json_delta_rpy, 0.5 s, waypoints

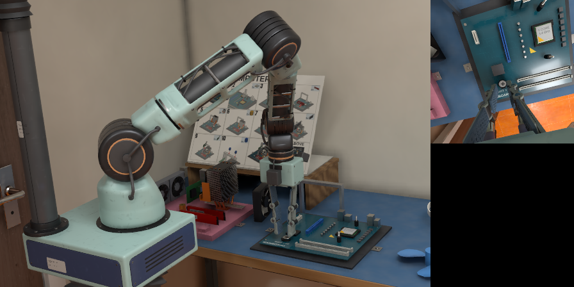R 498 -85 37, 0 0 -100, 0 -100 0, 25. Base. Camera -940 -894 726, 79 55 -27, 55 -83 -8

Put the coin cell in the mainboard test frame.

{"arm": {"position": {"x": 0.6, "y": -0.4, "z": 10.8}, "rotation": {"roll": 0.3, "pitch": 0.0, "yaw": 0.0}, "grip": 0.36}, "base": {"forward": 0.2, "left": -0.1, "turn_left": 0.0}}
